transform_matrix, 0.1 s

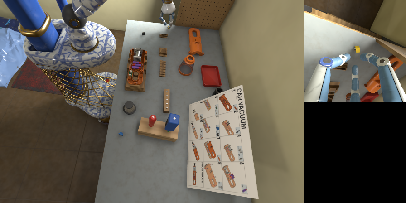R 570 284 832, 20 -8 -98, 96 -17 21, 29, tips 0 -23 147, 19 11 147, -20 11 147. Base. Camera 433 -708 1582, 6 44 -90, 100 4 8
matrix: 0.185 0.963 0.197 0.570 0.982 -0.173 -0.078 0.284 -0.041 0.208 -0.977 0.832; gripper: 0.029; thumb: 0.000 -0.023 0.147; index: 0.019 0.011 0.147; middle: -0.020 0.011 0.147
base: 0.000 0.000 0.000

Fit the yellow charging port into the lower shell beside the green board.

matrix: 0.134 0.970 0.201 0.575 0.990 -0.124 -0.059 0.287 -0.032 0.207 -0.978 0.819; gripper: 0.030; thumb: 0.000 -0.022 0.147; index: 0.020 0.011 0.147; middle: -0.020 0.012 0.147
